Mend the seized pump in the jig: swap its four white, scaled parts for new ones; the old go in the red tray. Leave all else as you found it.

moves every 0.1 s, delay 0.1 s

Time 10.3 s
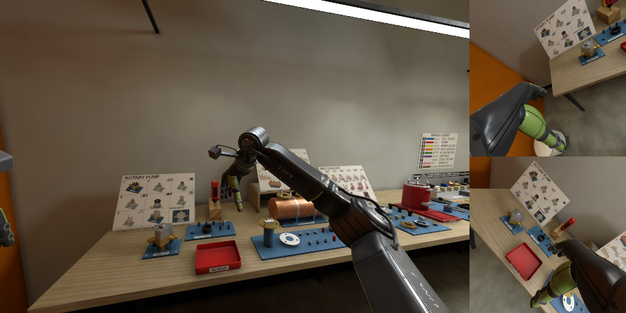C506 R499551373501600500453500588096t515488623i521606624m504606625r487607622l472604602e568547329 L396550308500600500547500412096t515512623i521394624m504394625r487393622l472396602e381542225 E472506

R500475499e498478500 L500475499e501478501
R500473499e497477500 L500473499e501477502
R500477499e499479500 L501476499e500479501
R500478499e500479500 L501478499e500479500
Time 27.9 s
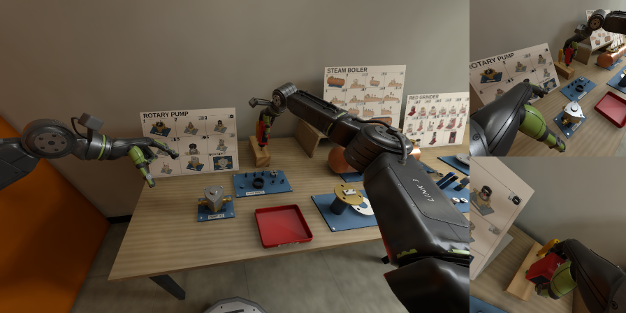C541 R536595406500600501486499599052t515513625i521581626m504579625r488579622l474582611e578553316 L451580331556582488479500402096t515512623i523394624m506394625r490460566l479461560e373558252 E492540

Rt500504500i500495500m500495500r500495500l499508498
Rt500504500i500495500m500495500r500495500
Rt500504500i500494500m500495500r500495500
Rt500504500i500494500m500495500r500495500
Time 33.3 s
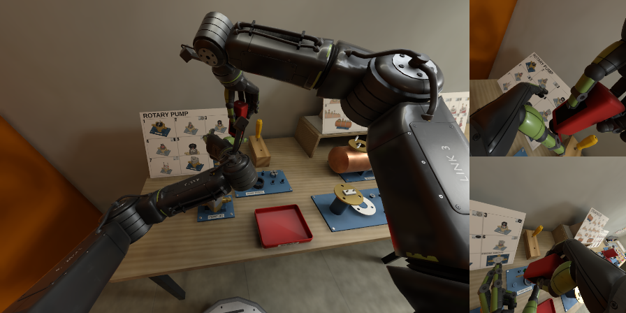C541 R505556363501600500553499585036t516521624i522572626m504572626r487564621l472587610e560521311 L497575360531530590594501467096t515513623i523395624m506394625r490460566l479461560e438592294 E492540

L476511472498511512500m500505500e456502490
R495498497500497499500e499495498 L469518483497515518500t500493502i500504501m500504500r500500499l500500499e442499484
R491499494500492500500e502491495 L470521494497518521500t500495501i501500500m500501500l500499500e440493480
R487500488500485500500e506493496 L473522499496520522500e441488477
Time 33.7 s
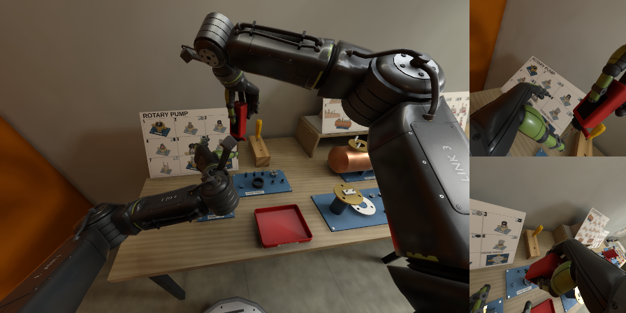C541 R504556362502600500550499587036t515521624i522572626m504572626r487564621l472587610e560519310 L487581351539540583585519451093t516508624i523401626m506400625r490460566l479461559e416591288 E492540

R483502483500479500500e508499499 L475522500496520522500e445484475
R479502480501475500500e509502500 L475521501496519522500e451479474
R478503480500473500500e509504501 L475521501496519522500e456477473
R477503479500472501500e508509504 L476521501496520522500l500501500e462476473
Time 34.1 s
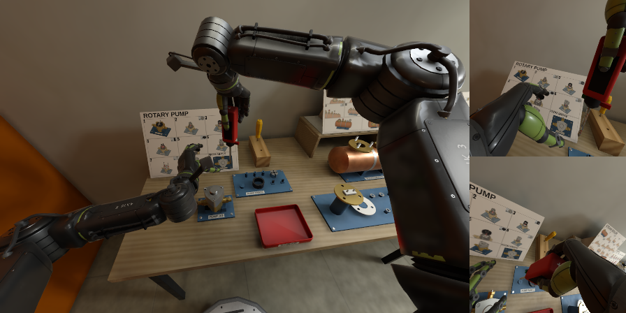C541 R496558355502600501519498598036t515521624i522572626m504572626r487564621l472587610e564519310 L476592351544560567557539427092t516506624i524399625m506400625r490460566l479460560e394583277 E492540

R478504479500472501500e507513505 L476522502496520522500e468476475
R478503480500472500500 L476522502496520522500e474476478
R478503480500472500500 L477522501496519522500r500500501e479475482
R478503479500473501500 L477521501496519522500
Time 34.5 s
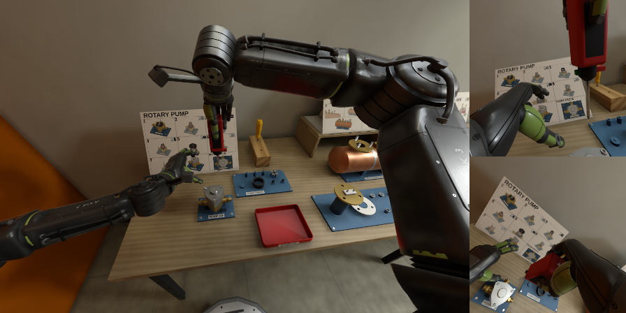C541 R485560347501600502476498597036t515521624i522572626m504572626r487564621l472587610e566523311 L465604351539578550517547413092t516506624i524399625m506400625r490460566l478461560e382572267 E492540

R479505479500473501500 L478522501496520522500
R483507483500478501500 L479521501497519521500
R489510488499485500500t504537486i498475492m500484494 L480520501497518520500
R495508493499492500500 L485515501497514516500
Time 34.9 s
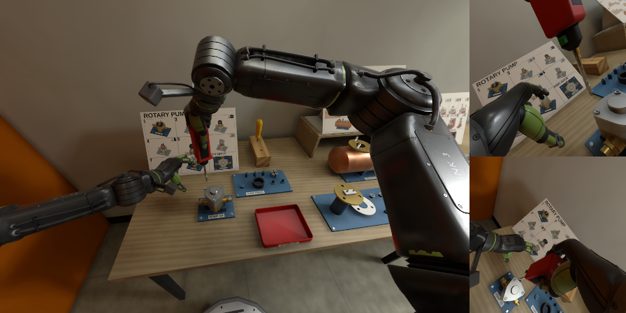C541 R476564339500600502443498582036t515521624i522572626m504572626r487564621l472587610e566528314 L454614351523590536476541412092t516506624i524399625m506400625r490460566l478461560e379562265 E492540

R499504498 L491509501498509510500
L496504499499505505500e502489504
R502499499 Le502494503
L501499499500500501500
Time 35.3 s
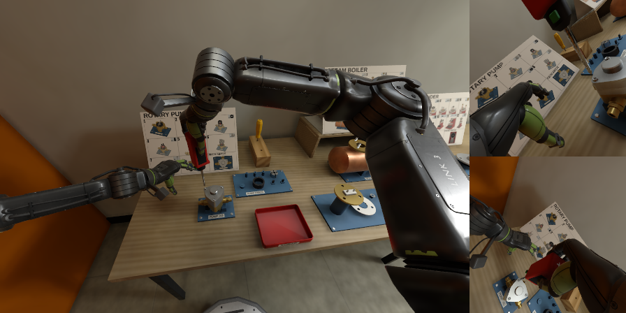C541 R475566338500600502439499579036t516521624i521572626m504572626r487563621l472587610e566529314 L450619352515594531460535415092t516506624i524399625m506400625r490460566l478461560e380557266 E492540

hold
hold
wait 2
R502497499
L502499499
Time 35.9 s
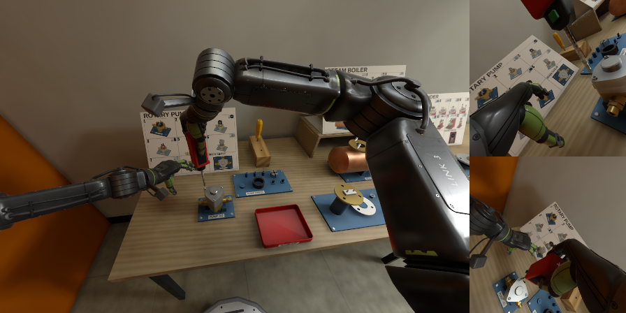C541 R475566338500600502439499579036t516521624i521572626m504572626r487563621l472587610e566530314 L450619352514594531460534415092t516506624i524399625m506400625r490460566l478461560e380557266 E492540

hold
hold
hold
R502494499 L504495499501497497500t500506499i500495499m500494500
R504489501501502500500 L508490499501494493500
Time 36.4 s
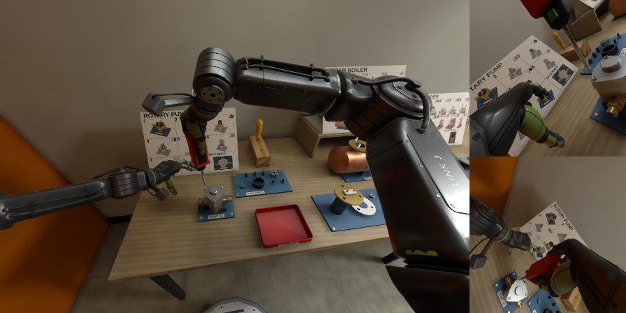C541 R475566338500600502439499579036t516521624i521572626m504572626r487563621l472587610e566529314 L450619352515594531461535415092t516507624i524399625m506399625r490460566l478461560e380558266 E492540

R512487508501512501500t502537486r500501500 L514485497501489487500
R520487515500523501500 L519480497503484482500
R525489519499528500500e500486494 L522477496504482479500
R527492520500530500500 L523475497503482478500
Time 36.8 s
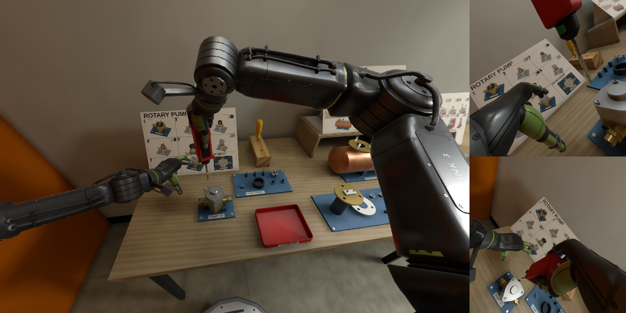C541 R481561343500600502459498591036t516521624i521572626m504572626r487564621l472587610e567525312 L457611351529588538487543411096t515512623i524394624m506394625r490460566l478461560e380567264 E492540

R527493521500531500500 L524475497503481478500
R526493521500530500500 L524476496503481478500e515522514
R526493521500530500500 L525476496504481478500e519521518
R526492521500530500500 L525476496504481478500
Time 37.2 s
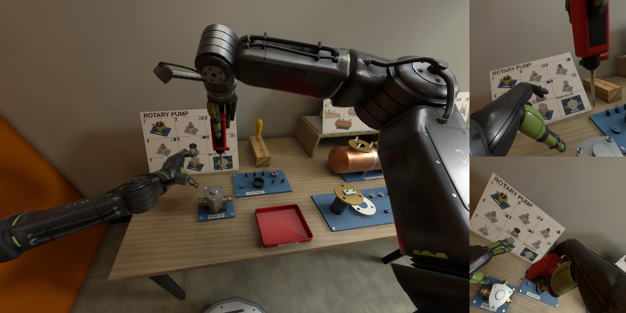C541 R493559353500600501505499600036t516521624i520572626m504572626r487564621l472587610e566521311 L468600351543573553528545415096t515512623i524394624m506394625r490460566l478461560e386577270 E492540

R526492520500530499500 L525476496503481478500
R524494518500527499500 L525477496503481478500
R518495513500520500500 L526477496503482478500e543521527
R512496507500513500500 L527477496503482478500e548518527
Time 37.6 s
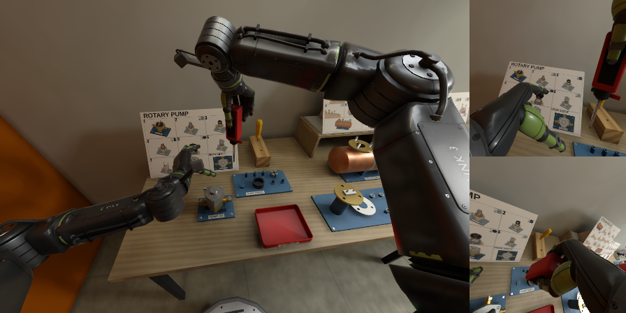C541 R503557362500600500546500589036t516521624i520572626m504572626r487564621l472587610e561521311 L479589350548554569564532431096t515512623i524394624m506394625r490460566l478461560e402588281 E492540

R506497502 L527477496503481478500e555516526
L527477498503481479500e558512523
R500498499 L528480505503484482500e556506519
L528485514502488487500e549500515
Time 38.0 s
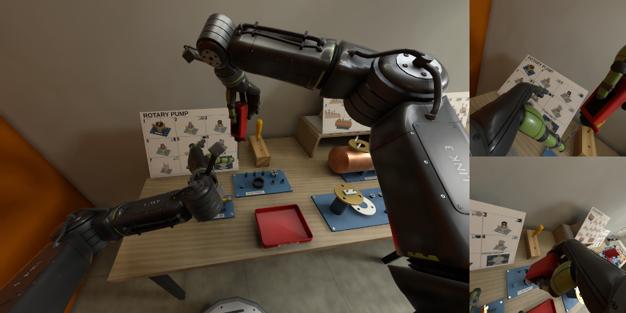C541 R505557363500600500553500585036t516521624i520572626m504572626r487564621l472587610e560520311 L490578350541535584588509453096t515512623i524394624m506394625r490460566l479461560e426593291 E492540

R500498499500500500500 L524491521501494493500e535496511
L519496523e522494507
L512499517500500499500e513495504
L507499510
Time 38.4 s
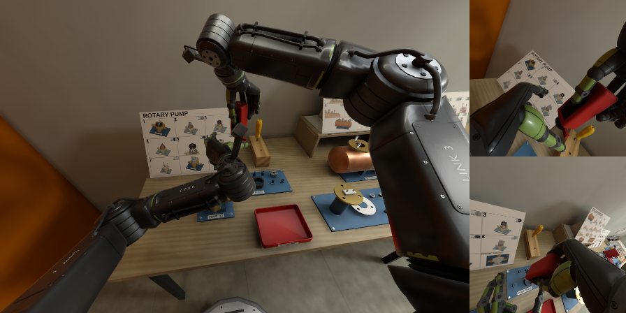C541 R505557363500600500553500585036t516521624i520572626m504572626r487564621l472587610e560520310 L500575359537530588592501461096t515512623i524394624m506394625r490460566l478461560e438591294 E492540

L503499504
hold
hold
hold
Rt501537487m501484494
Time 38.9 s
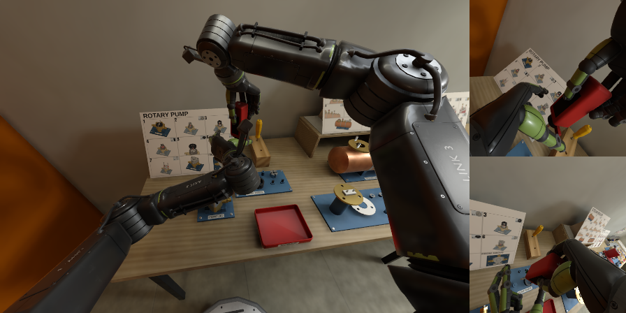C541 R505557363500600500553500585036t516521624i520572626m504572626r487564621l472587610e560520310 L501575361537530588592501461096t515512623i524394624m506394625r490460566l478461560e439591295 E492540

R498498498 L498499499
hold
hold
R499498499
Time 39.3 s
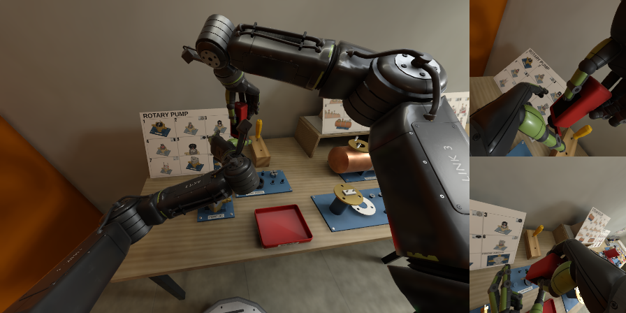C541 R505557363500600500553500585036t514521624i521571626m504572626r487564621l472587610e560520310 L501575361537530588592501461096t515512623i524394624m506394625r490460566l479461560e438591295 E492540

hold
Rt504537486i499476492
L497499500500499500500
L494499501500498500500
L493499502501497500500
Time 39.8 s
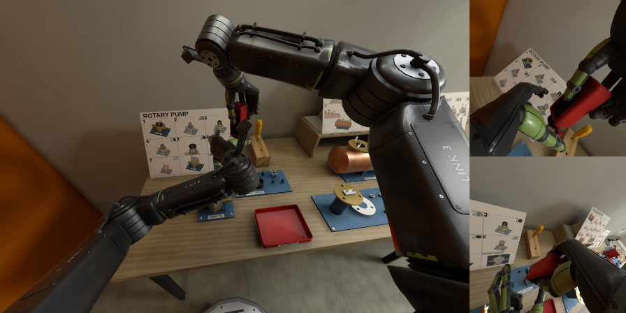C541 R505557363500600500553500585036t514521624i520571626m504572626r487564621l472587610e560520311 L500575362536530588592501462096t515512623i524394624m506394625r490460566l478461560e438591295 E492540

L492499503501497500500
L492499503500497501500
R500498498 L492499503500497500500
L494499502500498500500t500497501
